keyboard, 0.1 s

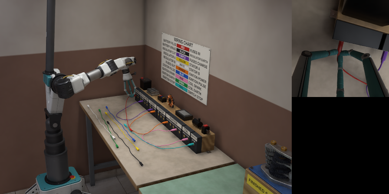R -112 943 2609, 22 97 -1, 11 -4 -99, 2, tips 0 -13 198, 2 2 200, -5 2 201. Base. Camera 997, 0 34 94, 100 0 0

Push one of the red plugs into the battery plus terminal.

> a7 z17
